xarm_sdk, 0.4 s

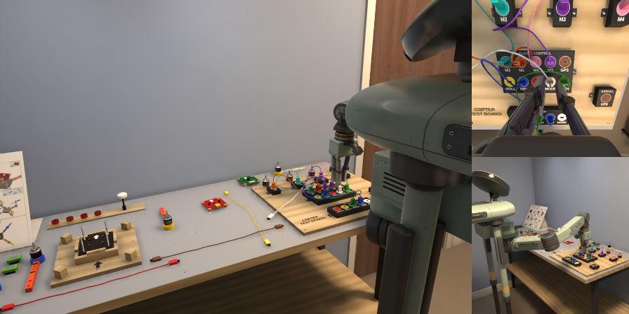R 694 -237 86, 6 0 -100, -1 -100 0, 19. Base. Camera -172 513 539, 88 -35 -31, -39 -92 -5
arm.set_servo_cartesian([693.7, -237.1, 86.0, 180.0, -3.6, -0.7])
arm.set_gripper_position(136)
base.move(0.0, 0.0, 0.0)

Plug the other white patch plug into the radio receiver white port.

arm.set_servo_cartesian([692.8, -165.5, 139.5, 180.4, -2.4, -18.3])
